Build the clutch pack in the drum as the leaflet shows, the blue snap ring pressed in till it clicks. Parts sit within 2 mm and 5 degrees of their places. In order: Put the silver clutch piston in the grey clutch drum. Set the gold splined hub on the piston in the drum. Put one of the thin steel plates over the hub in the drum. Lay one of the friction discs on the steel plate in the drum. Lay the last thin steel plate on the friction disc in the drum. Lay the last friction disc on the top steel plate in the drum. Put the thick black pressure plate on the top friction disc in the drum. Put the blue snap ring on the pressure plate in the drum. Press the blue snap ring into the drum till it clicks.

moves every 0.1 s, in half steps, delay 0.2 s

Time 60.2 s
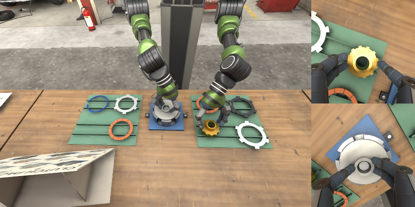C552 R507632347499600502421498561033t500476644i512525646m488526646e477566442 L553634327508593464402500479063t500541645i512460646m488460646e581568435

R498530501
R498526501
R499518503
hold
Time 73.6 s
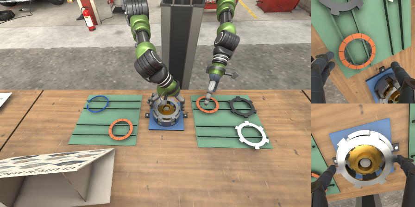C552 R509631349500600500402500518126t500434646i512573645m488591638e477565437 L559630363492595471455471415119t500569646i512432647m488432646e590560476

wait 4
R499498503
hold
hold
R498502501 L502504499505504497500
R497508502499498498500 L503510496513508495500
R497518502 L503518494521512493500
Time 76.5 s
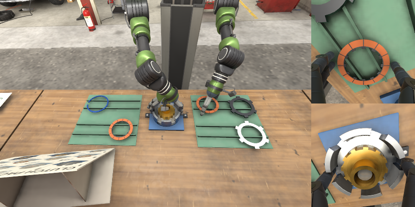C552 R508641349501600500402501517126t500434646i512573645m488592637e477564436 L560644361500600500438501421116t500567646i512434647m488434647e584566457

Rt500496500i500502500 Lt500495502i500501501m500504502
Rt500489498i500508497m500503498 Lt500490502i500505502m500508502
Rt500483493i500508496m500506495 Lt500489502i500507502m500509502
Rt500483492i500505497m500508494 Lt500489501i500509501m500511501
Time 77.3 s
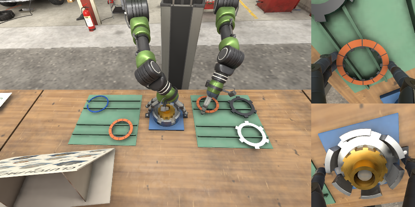C552 R508641349501600500402501518126t500413639i512583641m488599632e477564435 L560644361500600500438500421102t500560646i512442648m488440647e584566458

Rm500493503
Rm500494503
Rm500494504
Rm500494505
Rm500493505
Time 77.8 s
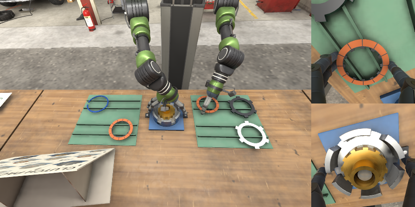C552 R508641349501600500402501518126t500416640i512583641m488591635e477564436 L560644361500600500438500421102t500560646i512442648m488440647e584566458

Rm500494504 Lt500490502i500500501
Li500494499
Li500491498
Li500491497
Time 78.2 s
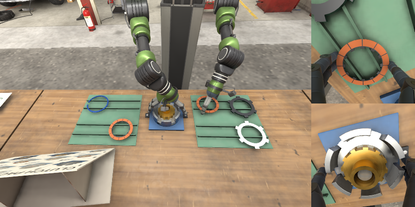C552 R508641349501600500402501518126t500416640i512583641m488584640e477564436 L560644361500600500438500421103t500560646i512441648m488440647e584566458

Lt500492501i500491497
Li500491497m500513502
Li500491497
Li500491497
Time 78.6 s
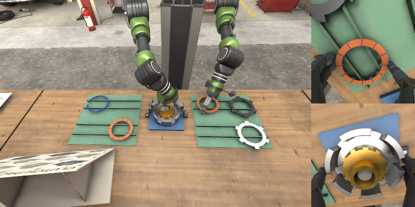C552 R508641349501600500402501518126t500416640i512583641m488583641e477564436 L560644361500600500438500421107t500559647i512431645m488439647e584566458

Li500491496
hold
hold
R501476502t500499500i500498501m500499501 L497482502500502500500
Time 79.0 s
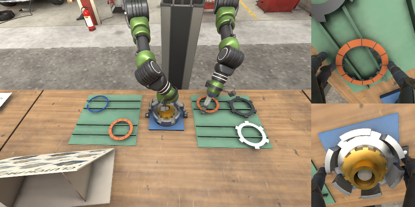C552 R508641349501600500402501518126t500416640i512583641m488583641e477564436 L560644361500600500438500421113t500559647i512420641m488439647e584566458

R499452503t500508505i500490506m500491506 L494464501500508500500
R496422500t500510506i500488506m500488506 L483442498500518500500
R488408500500502500500t500512504i500488504m500487504 L472430495500530500500
R474416494497512499500t500508502i500495502m500494502 L456426490500540500500
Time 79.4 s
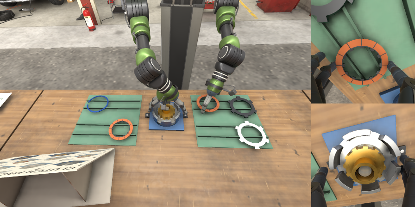C552 R508637349501600500402501518126t500419642i512579644m488580644e477564436 L560641361500600500437500422114t500559647i512418640m488439647e584566458

R459442488494524497500t500505500i500495500m500495500 L444432485500546500500
R441472485491534496500t500503501i500498500m500498500 L431448483500548500500
R430492482488542495500t500507502i500494501m500494501 L423462481500548500500
R424502478485544494500t500503500i500499500m500499500 L416478480500548500500
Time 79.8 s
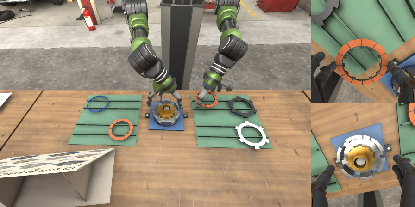C552 R504625348502600497403503525122t500430645i512569647m488569647e476565439 L553630359500600500422500437114t500559647i512418640m488439647e585566456

R421508477485546494500t500499500 L408488478501548502500
R421510477485546494500t500497499m500502499 L404494476501548502500
R419510478485546494500i500501499 L401498475501548502500
R419510478485546497500m500501500 L401498475498548501500
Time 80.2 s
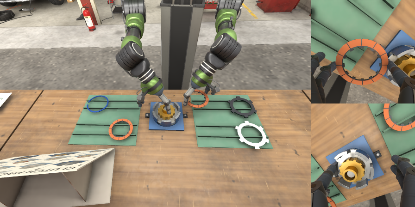C552 R493625344504599490412508546118t500432646i512567647m488567647e474566444 L540627356500600500408500460114t500559647i512418640m488439647e584568446

R419510478485546497500i500501500 L401498477498548501500
R421510477485546497500 L402498477498548501500
R421510477485546494500 L405498477500548500500
R421508477485546494500 L418502479500546500500
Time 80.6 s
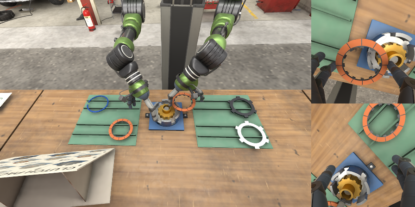C552 R481627340503598482424514564120t500431646i512568646m488568647e472567448 L526627352500600500402500482114t500559647i512418640m488439647e579568434

R422510479485546494500 L429508484501540502500
R424510478486544496500 L448518488501528502500
R428510481486542496500 L461526492
R440506483487536498500 L476522495
